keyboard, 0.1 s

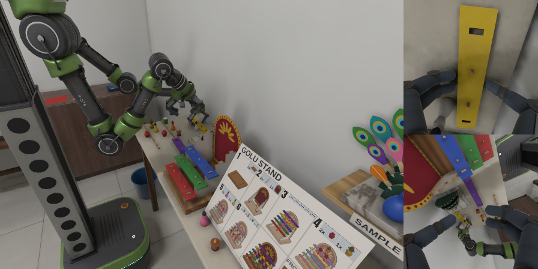R -75 374 806, -3 94 34, -100 0 -10, 46, tips 0 -32 129, 12 31 130, -12 31 130. L -28 663 1252, -2 100 -2, 88 2 47, 49, tips 0 33 130, 12 -32 131, -12 -32 132. Base. Camera 666, 0 51 86, 100 1 0

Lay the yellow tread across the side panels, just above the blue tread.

L> x7 thumb 0 -5 -1 index 0 4 -1 middle 0 5 -1
